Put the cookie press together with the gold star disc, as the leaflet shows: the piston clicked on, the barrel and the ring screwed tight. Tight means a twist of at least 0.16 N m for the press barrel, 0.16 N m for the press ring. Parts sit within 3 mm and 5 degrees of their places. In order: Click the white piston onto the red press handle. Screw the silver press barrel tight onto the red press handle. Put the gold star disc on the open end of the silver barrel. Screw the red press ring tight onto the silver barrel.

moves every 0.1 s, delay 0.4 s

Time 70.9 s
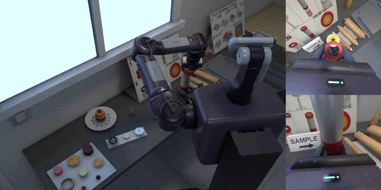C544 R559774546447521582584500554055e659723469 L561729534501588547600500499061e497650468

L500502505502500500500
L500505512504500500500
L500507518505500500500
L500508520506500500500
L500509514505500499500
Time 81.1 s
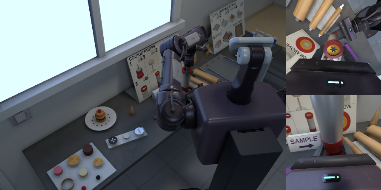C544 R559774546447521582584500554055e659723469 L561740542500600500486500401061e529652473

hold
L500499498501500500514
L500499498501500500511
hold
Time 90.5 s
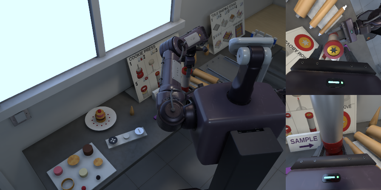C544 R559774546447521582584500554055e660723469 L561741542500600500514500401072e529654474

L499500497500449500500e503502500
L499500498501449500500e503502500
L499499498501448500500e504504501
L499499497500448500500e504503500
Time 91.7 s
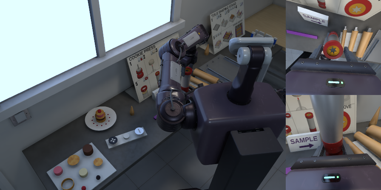C544 R559774546447521582584500554055e660723469 L561741542500600500549500587072e528658475

L499499498500449500500e504504500
L499500497500448500500e503503500
L499500497500460500500
L498499498500481500500
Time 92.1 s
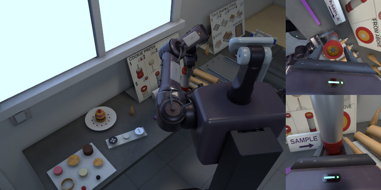C544 R559774546447521582584500554055e659723469 L561741542500600500481500598072e528657475

hold
hold
L499500497500500500484
hold
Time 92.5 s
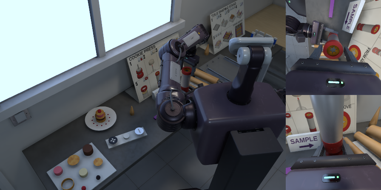C544 R559774546447521582584500554055e660723469 L561741542500600500426500567072e528658475

hold
hold
hold
hold
L498499498500512500500e502496498
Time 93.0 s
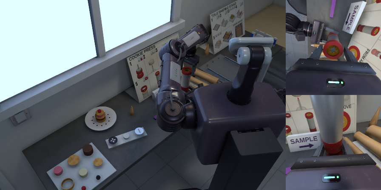C544 R559774546447521582584500554055e660723469 L561741542500600500425500566062e529658475

L498499498500532500500
L499499498501545500500
L499499497501549500500
L499499498500549500500e505496498
L499499498500549500500e506502500
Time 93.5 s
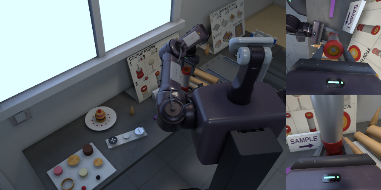C544 R559774546447521582584500554055e660723469 L561741542500600500430500571061e528657475

L499499498500550501500e505506501
L499499498500550500500
L498499498500549500500e502502500
L498499497501549500500e502505502
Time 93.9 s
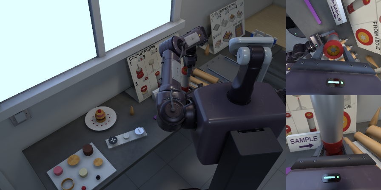C544 R559774546447521582584500554055e660723469 L561741542500600500494500600061e529653473

L498499498500549500500e503505501
L498499498500549501500e506504501
L499499498500550501500e505504500
L499499498500550501500e506504500
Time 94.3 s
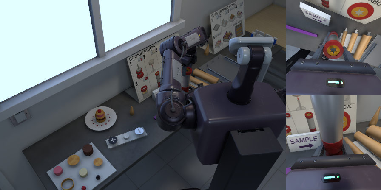C544 R559774546447521582584500554055e660723469 L561741542500600500565500576061e529653473

L499499498500549500500e505503500
L498499498500549500500e503502500
L499499498501550500500e504503501
L499499498501549501500e504504501
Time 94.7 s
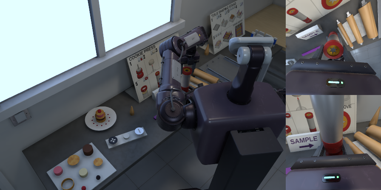C544 R559774546447521582584500554055e659723469 L561741542500600500599500510061e528653474

L499499498501549501500e505504501
L499499498500550500500e505505501
L498499498500550500500e505504501
L499499498501549500500e503501500
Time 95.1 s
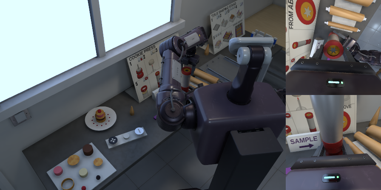C544 R559774546447521582584500554055e660723469 L561741542501600500579499439061e528653474

L499499498501544500500e504501500
L499499498501536501500
L499499498501524501500
L499499498500511500500
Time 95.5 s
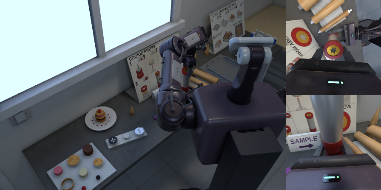C544 R559774546447521582584500554055e659723469 L561741542500600499515499401061e529654474

hold
hold
hold
hold
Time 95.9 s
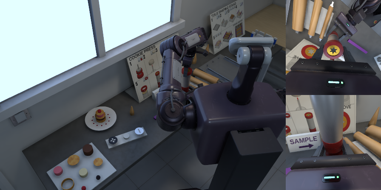C544 R559774546448521583585500553055e659723469 L561741542500600500462500407062e529652473

hold
L499499496
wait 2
L499499497500502500500
hold
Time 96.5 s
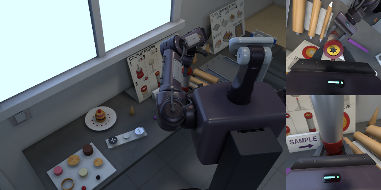C544 R559774546448521583585500553055e659723469 L561741542500600500462500408061e529652473

R499499499500498500517 L500499497500502500525
hold
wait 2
L498499498
hold
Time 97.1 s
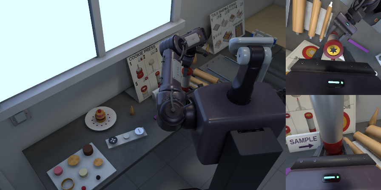C544 R559774546448520583585500553055e659724469 L561741542500600500462500408061e528651473

R500499498 L498498499
R504497491 L499491499
R509495483 L499482498
R515492473 L499472497
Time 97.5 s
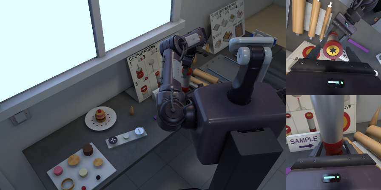C544 R559774546447520582584500554072e659723469 L561741542500600500460500408086e529651473

R520489466 L499468497
R521484465 L500472497
R519481469500500500500 L500480498
R514483477 L499489499
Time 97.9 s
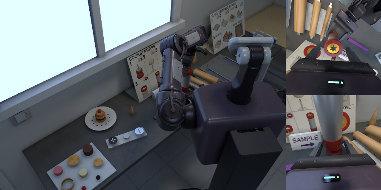C544 R561773543447521582584500554072e663723468 L561737542500600500460500408086e529649472

R508488485
R503493492
hold
hold
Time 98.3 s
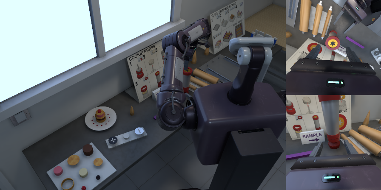C544 R571766527447521582584500554072e677718461 L561725542500600500460500408086e531643469

hold
hold
hold
hold
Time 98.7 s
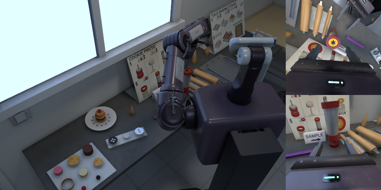C544 R573763525447521582584500554072e678718461 L561725542500600500460500408086e531644469

hold
hold
hold
hold
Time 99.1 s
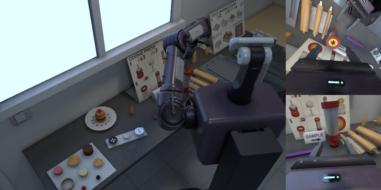C544 R573763525447521582584500554072e678718461 L561725542500600500460500408086e531643469

hold
hold
hold
hold
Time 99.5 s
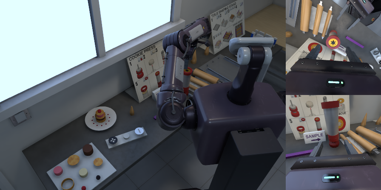C544 R573763525447521582584500554072e678718461 L561725542500600500460500408086e531643469

done
